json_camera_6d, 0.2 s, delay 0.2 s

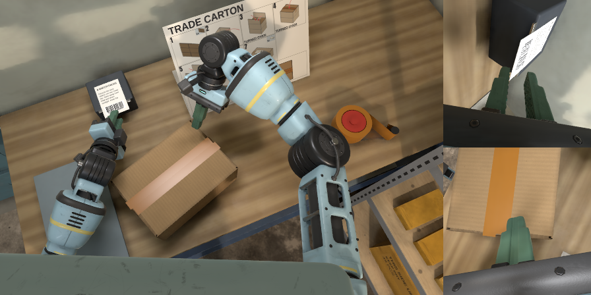R -63 -62 855, -28 74 62, -86 -48 19, 0. L -304 -85 961, -1 -67 74, -22 -72 -66, 20. Base. Camera 967, -1 -34 -94
{"right": {"position": [-0.063, -0.062, 0.855], "rotation": [-0.437, 0.475, -0.763, -0.855, -0.483, 0.189], "gripper": 0.000}, "left": {"position": [-0.304, -0.085, 0.961], "rotation": [-0.975, 0.170, 0.139, -0.220, -0.722, -0.656], "gripper": 0.020}, "base": [0.000, 0.000, 0.000]}

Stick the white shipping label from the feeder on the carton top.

{"right": {"position": [-0.063, -0.063, 0.856], "rotation": [-0.438, 0.474, -0.764, -0.855, -0.483, 0.190], "gripper": 0.000}, "left": {"position": [-0.317, -0.107, 0.986], "rotation": [-0.976, 0.169, 0.139, -0.219, -0.722, -0.656], "gripper": 0.000}, "base": [0.000, 0.000, 0.000]}
